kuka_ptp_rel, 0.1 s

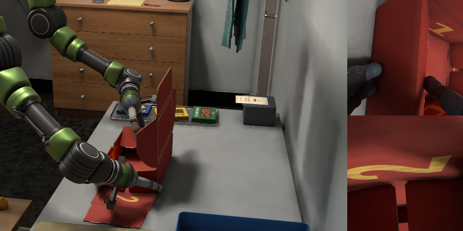R joints 28 13 49 69 -60 137, 513 -245 800, 1 77 -64, -100 3 3, 126, tips 0 -89 136, 12 81 142, -12 84 139. L joints -10 2 63 94 -66 50, 501 -33 837, 35 -63 -70, -4 -75 66, 50, tips 0 29 148, 12 -36 149, -12 -41 147. Torso joints 753. Camera 769 -1384 1486, -11 92 -38, 99 14 3

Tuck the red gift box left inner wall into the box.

L: PTP_REL {A1 -0.98, A2 -0.83, A3 2.02, A4 -2.35, A5 2.51, A6 1.00}
L: GRIP(33.8)
